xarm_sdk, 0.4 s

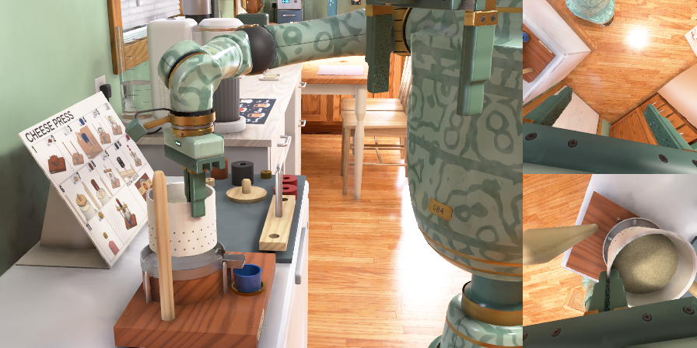R 542 -91 1025, 0 1 -100, 16 -99 -1, 3. L 451 325 1269, 0 0 -100, -9 100 0, 110. Base. Camera 809 796 1375, -37 -88 -31, -92 39 -1
right.set_servo_cartesian([542.1, -91.3, 1024.7, -179.6, -0.3, 9.4])
right.set_gripper_position(27)
left.set_servo_cartesian([450.8, 324.8, 1268.7, -179.9, 0.0, -174.7])
left.set_gripper_position(850)
base.move(0.0, 0.0, 0.0)

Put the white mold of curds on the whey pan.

right.set_servo_cartesian([543.2, -93.9, 1012.9, -181.2, -0.1, 9.4])
right.set_gripper_position(0)
left.set_servo_cartesian([450.3, 324.7, 1269.0, -179.9, 0.1, -174.7])
